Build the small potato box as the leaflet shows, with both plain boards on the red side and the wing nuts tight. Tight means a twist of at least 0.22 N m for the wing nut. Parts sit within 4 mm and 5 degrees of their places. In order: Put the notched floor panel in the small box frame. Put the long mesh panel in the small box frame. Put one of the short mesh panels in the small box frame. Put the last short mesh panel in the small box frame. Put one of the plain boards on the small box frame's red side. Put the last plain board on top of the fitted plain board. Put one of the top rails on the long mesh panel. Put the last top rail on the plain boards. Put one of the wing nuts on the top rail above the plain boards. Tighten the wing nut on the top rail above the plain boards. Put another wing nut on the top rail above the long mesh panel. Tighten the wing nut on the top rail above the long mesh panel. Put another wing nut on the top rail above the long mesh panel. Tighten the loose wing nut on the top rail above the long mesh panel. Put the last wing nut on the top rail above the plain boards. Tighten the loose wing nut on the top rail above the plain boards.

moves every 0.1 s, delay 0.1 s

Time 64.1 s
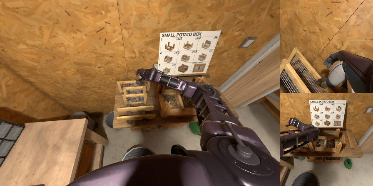C555 R494629379480596522478474594040t513513605i520566605m505566605r492534555l482533550e563589307 E489554

R482515514498513505500
R488510509499508504500
R494505504500504502500
hold
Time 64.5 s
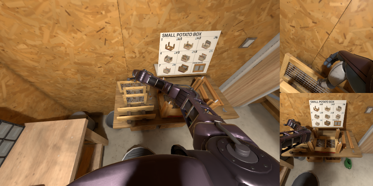C555 R489634383477595521492476597040t513513605i520566605m505566605r492534555l482533550e553593308 E489554

hold
hold
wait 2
R499499499
R499498499
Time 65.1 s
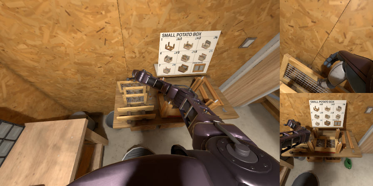C555 R489634384478595522492476597040t513513605i520566605m505566605r492534555l482533550e553593308 E489554

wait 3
Rt500499500i500501500
Rt500494501i500507501m500503501r500499504
Rt500486501i499515501m500511501r499502523l501498510
Rt500480499i498517500m499519500r497523542l499508531
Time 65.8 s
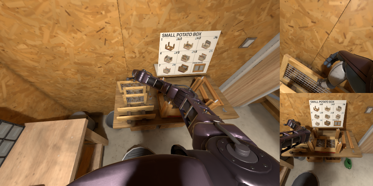C555 R488634384478595522492476597052t513507606i520573607m505570606r492532562l483532552e553593308 E489554

Rt500482498i498516498m498520499r497546542l496535539
Rr498554523l493552526
Rr500533506l495544507
Rr501515498l499523496
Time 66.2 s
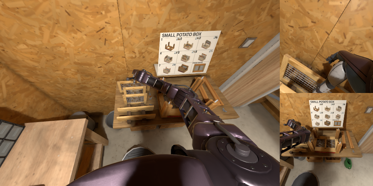C555 R488634384478595522492476597080t513490603i518587605m503589605r489584603l477578591e553593308 E489554

Rr501506499l500510495
Rr500505499
R499501499499500500500t500509501i500495500m500494500r500494500l500495503
R499511503495500500500t500517501i500488500m500488500r500488500l500489504e493495505
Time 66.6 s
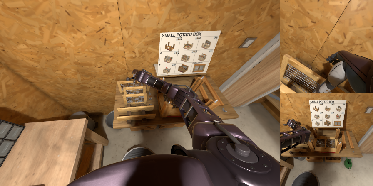C555 R488634384478595522492476597080t513490603i518587605m503590605r490589602l477585587e553593308 E489554

R499521507491500499500i500489500m500488500r500488500
R499526509489500499500t500513500m500488500r500489500l500490502
R498527508488500499500i500492499m500488500r500488500l500493501
R498523507490500499500t500503500i500494500m500492500r500494500l500496500
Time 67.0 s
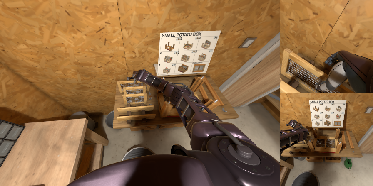C555 R488646387479598506492492599052t513509604i518574605m503573605r490572602l477570592e543590311 E489554

R499517505492500499500t500511499i500495500m500499500r500496500l500499500
R500508502t500503500i500496500m500496500r500497500l500499500
Rt500509500i500495500
R500500499t501518497i500488499m500491499
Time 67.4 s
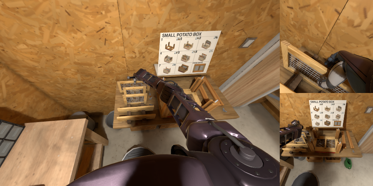C555 R488650388479598499492500600039t513515604i517567605m503567605r490567602l477568592e537589312 E489554

Rt500498500i500499500m500499500
hold
hold
Rt500502500i500495500m500495500r500495500l500496500
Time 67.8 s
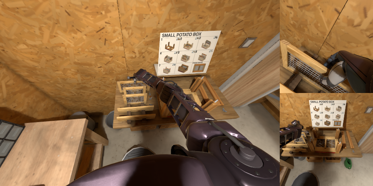C555 R488651389479598499492500600036t513516604i517565605m503565605r490566602l477568592e536589312 E489554

R499499498t500504500i500495500m500495500
Ri500495500m500495500r500495500l500496500
Rt500503500i500495500m500495500r500495500l500496500
Rt500503500i500495500m500495500r500495500l500496500
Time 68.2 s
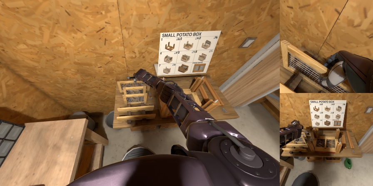C555 R488650388479598499492500600029t513519604i517560605m503560605r490561602l477564592e536589312 E489554

Ri500495500m500495500r500495500l500496500
Rt500503500i500495500m500495500r500494500l500496500
Rt500503500i500495500m500495500r500494500l500495500
Rt500503500i500495500m500495500r500494500l500495500
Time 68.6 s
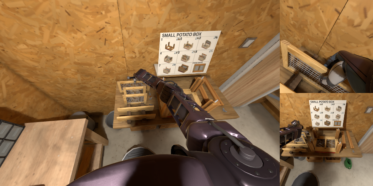C555 R488651388479598499492500600018t513522604i517553605m503553605r490553602l477558592e536589312 E489554

Rt500504500i500495500m500495500r500494500l500495500
Ri500495500m500495500r500494500l500494500
Rt499504500i500495500m500495500r500494500l500494500
Rt499499500i500494500m500494500r500499499l500494500
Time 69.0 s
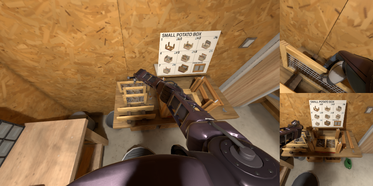C555 R488650388479598499492500600010t513525605i518547606m503548606r490547603l477551592e536589312 E489554

Rt500501500i500497500m500498500r500498499l500493500
Rt501515495i500493497m500497498r500497499l500493500
Rt503530488i499488493m501495496r500497499
Rt505537481i499483491m501492495r501496498l501497499
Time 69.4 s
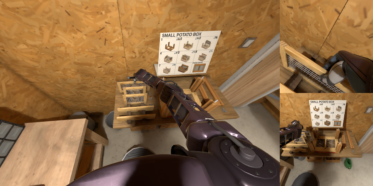C555 R488651388479598499492500600007t513525604i518545605m503545605r489545602l476544593e536589312 E489554

Rr501495498
Ri499482491m500491495l502496498
hold
R499497499m500491496
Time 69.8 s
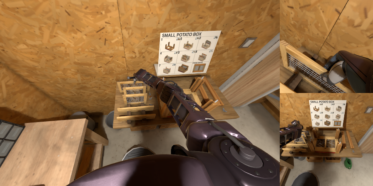C555 R488651388480598499491500600006t513526604i518545605m503545605r490545602l476544592e536589312 E489554

R499484499
R499468499
R501454498499501500500
R503444498
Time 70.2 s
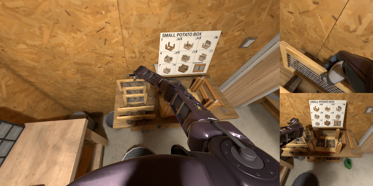C555 R489639388479598498492500600005t515527604i518546606m503545605r490544602l477542591e543586313 E489554

R505440498t502533482i498479489l500499500e521475509
R507435499e521470509
R509434498500500500500
R511435495502499500500
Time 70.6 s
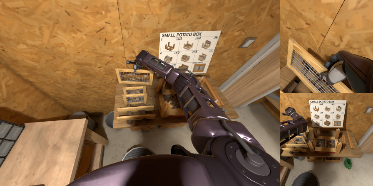C555 R493608388479598499492499600005t516528604i518547606m503545605r490543602l477541591e551575317 E489554

R516437486509495499500t500533483i498478489m501491495l501499500
R521445477515491498500
R525461470521489498500
R524479468523488498500
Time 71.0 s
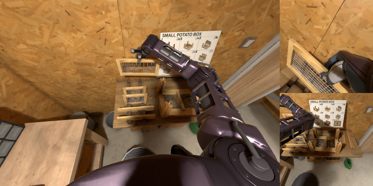C555 R501590380481597518482479596005t515528604i518547606m503545605r490543602l478541592e569569313 E489554

R518491473519489498500e541504477
R510498481513492499500e528502482
R503501490506495499500
Rt499532483i498477488l501498499
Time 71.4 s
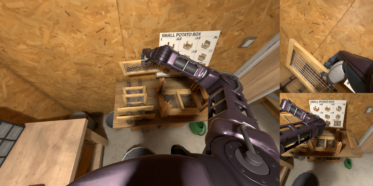C555 R506588373479591535470460587005t515528604i518547606m503545605r490543602l478541592e581571306 E489554

hold
hold
R500498498 B500499499
B500493494
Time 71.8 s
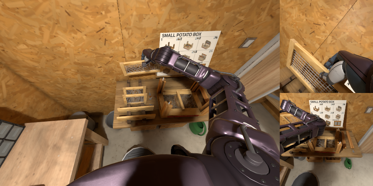C555 R507588373480592535470461587005t515528604i518547606m503545605r490543602l478540591e581571306 E489554

B501483484
Rt498532484l502499500 B502471474
B502461465
R506500500501500501500 B501454458
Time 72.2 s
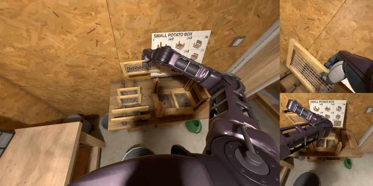C555 R507588373480592535470460587005t515528604i518547606m503545605r490543602l478541592e579571306 E489554

B501450454
B502451455
B502453458
B501461464
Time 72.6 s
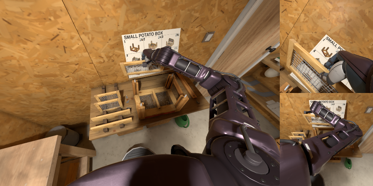C555 R506588373479591535470460586005t515528604i518547606m503545605r490543602l478541592e581571305 E489554

B501471473
Rt497532483l501499499 B501482483
R494498497
hold
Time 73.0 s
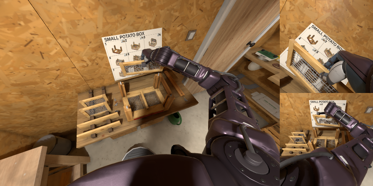C555 R505588373479591535470460586005t514528604i518547606m503545605r490543602l478541591e580571306 E489554

hold
hold
hold
hold
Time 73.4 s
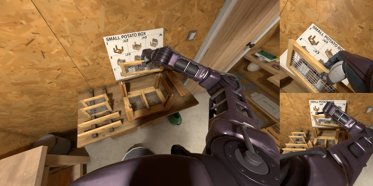C555 R507588373479591535470460586005t514528604i518547606m503545605r490543602l478541591e582571306 E489554

hold
hold
R498504493507497503500
R501510488513493506500
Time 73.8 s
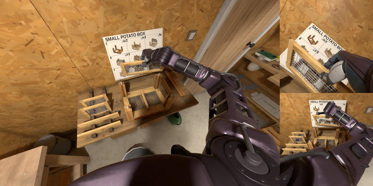C555 R507589372477589539469456584005t514528604i518547606m503545605r490543602l478541591e583573304 E489554

R504515484516491508500
R503518483517490508500
R501519487512493505500t497532484m501492496l500499499
R499517493506497502500
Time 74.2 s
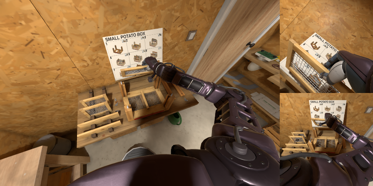C555 R507597367462576553465435567005t514528604i518547606m504545605r490543602l478541591e589582294 E489554

R497511498
R498503499
hold
hold
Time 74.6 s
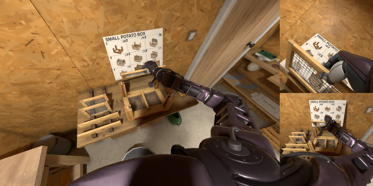C555 R507599366462575554465434567006t514528604i518547606m504545605r490543602l478542591e590584292 E489554

hold
R500507500501498500500
R500515501501496500500
R500516502500495501500
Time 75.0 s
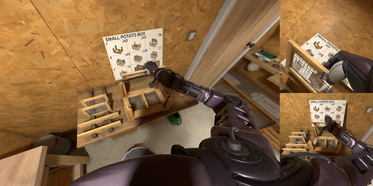C555 R508603367460575553462434565006t514527604i518547606m504545605r490543602l477542591e590586291 E489554

R500513501500496501500
R500507500
Rr500498499l502498499
hold
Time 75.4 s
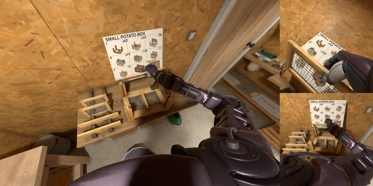C555 R508606368458575551461434564006t514527604i518547606m504545605r490543602l478542591e589587291 E489554

hold
R500501495500499499500
R502503492
R502504492
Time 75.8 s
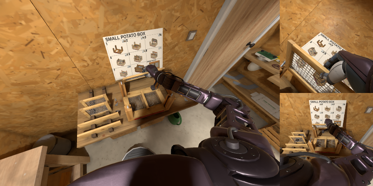C555 R508607366458575551460434564006t513527604i518547606m504545605r490543602l478542591e590587290 E489554

R501502494501500500500
R499502495
R498501496
R498501496500501501500
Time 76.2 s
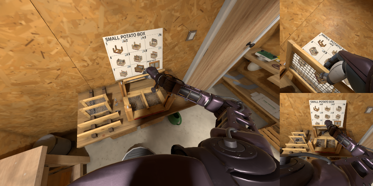C555 R508608364458575551460434564006t513527604i518547606m504545605r490543602l478542591e591588288 E489554

R500501495500502501500
R500501495500502501500
R499501497499501500500
R496496507492501498500
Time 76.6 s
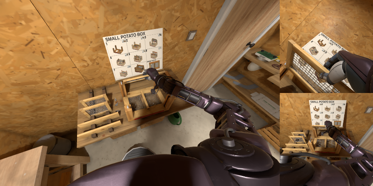C555 R508609364459576550462436566006t513527604i518547606m504545605r490543602l478541591e591590287 E489554

R494492517484501495500
R493491521482500494500
R493491520482500494500
R494492518483500494500
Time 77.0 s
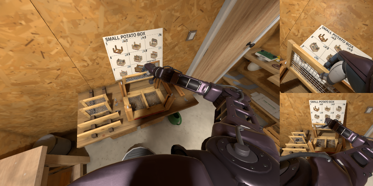C555 R506607371465588531459456580006t513527604i518546606m504545605r490543602l478541591e587576300 E489554

R494494518483500494500e482470525
R493496518484500495500l500499499e478473524
R493498518486500495500e476482520
R494501515488500496500
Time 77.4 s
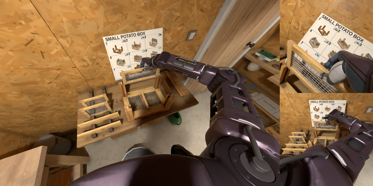C555 R504606379472596509456479587006t513527604i518546606m504545605r490543602l478541591e577565310 E489554

R495503511491500497500
R496504506495500498500
R497504502
R499502500500500500500
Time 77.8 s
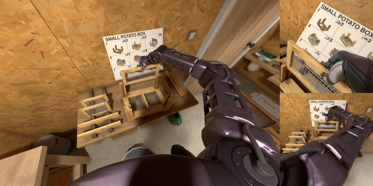C555 R503608382475597499456489589006t513527604i518547606m504545605r490543602l478541590e571564313 E489554

hold
hold
hold
R499512498500500500500
R499525498
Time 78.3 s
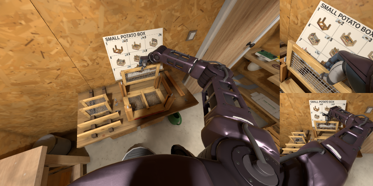C555 R503609383475597500456489589006t513527604i518547606m504545605r490543602l478541590e571566314 E489554

R499532499
R499534499
R499534499500500501500
R499534498e492514499
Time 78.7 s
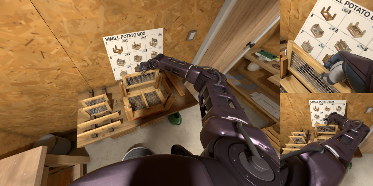C555 R503623383475597499456489589006t513527604i518547606m504545605r490543602l478541590e568573313 E489554

R499532498500500500500
R499530498
R499523499500500500500
R499514499t499532484i498477487
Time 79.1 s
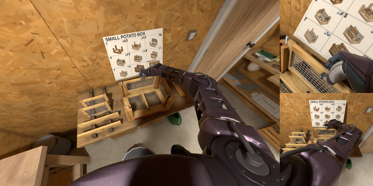C555 R503638383474597498456490589006t513527604i518547606m504545605r490543602l478541590e564579312 E489554

R500506498
hold
hold
hold
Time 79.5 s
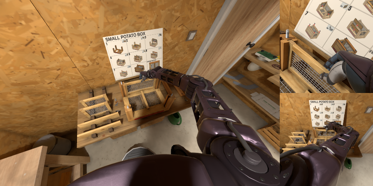C555 R503641383474597498456490589006t513527604i518546606m505545605r490543602l478541590e563580312 E489554

Rt499518494i499488495m500496498r500499500l501500500
Rt500501500i500500501m500499500r500499500l500500501
Rt500498500i500502500m500502500r500502500l500502500
Rt500496500i500504500m500504500r500504500
Rt499491499i500511498m500508498r500511500l498514500
Ri500513498m500513499r500513500l499516501
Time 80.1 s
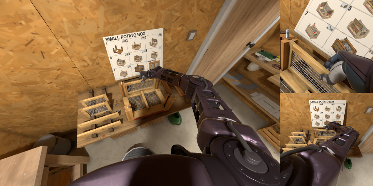C555 R503641383474597498456490589012t513524604i518550606m505548605r490546602l478543591e563580312 E489554

Rt500496500i500508499m499510500l499511501
Rt500500501i500502500m499505501r500506500l500507500
Rt500502501l500504500
hold
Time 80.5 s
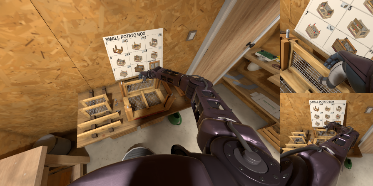C555 R503641383474597498456490589028t513519605i518559605m504559605r489559602l476559592e563580312 E489554

hold
R497484498500501500500
R493470496501501500500
R482464490505503499500
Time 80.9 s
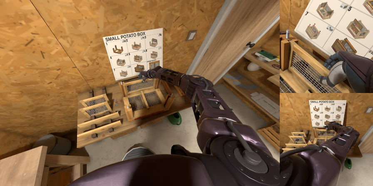C555 R502636383474597499457490590026t513520605i518559605m504559605r489559602l477561592e565577312 E489554

R469465483508506499500
R457470477511508499500
R451476474514509500500
R453479477514508500500
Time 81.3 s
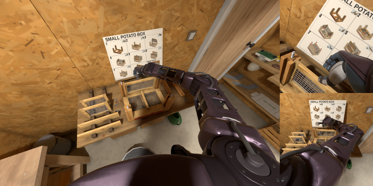C555 R485622374476596517466475591026t513520605i518559605m504559605r489559602l477561592e563579313 E489554

R459482480512508500500
R469488484508506500500
R479492489505503500500e484503502
R490496493503501500500
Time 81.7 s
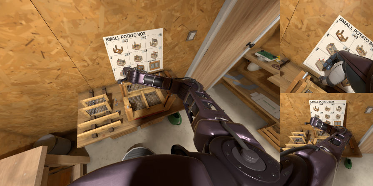C555 R472616368478592532474463589026t513520605i518559605m504559605r489559602l477561592e553584313 E489554

R497498497
hold
hold
B500501500
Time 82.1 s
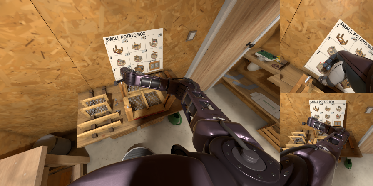C555 R471615368478592533475462589026t513520605i518559605m504559605r489559602l477561592e552584313 E489554

B498506499
B495517496
B491529493
B488540491
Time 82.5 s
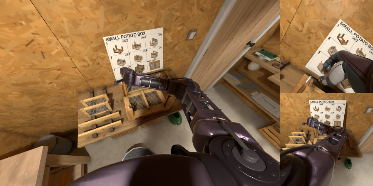C555 R470615367478592532475462589026t513520605i518559605m504559605r489559602l477561592e550584312 E489554

B485549490
B483555489
B483559487
B483560487
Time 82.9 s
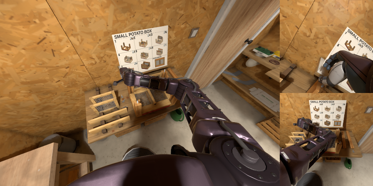C555 R471615368478592533474462589026t513520605i518559605m504559605r489559602l477561592e550584312 E489554

B483559487
B484553488
B486547490
B488538492
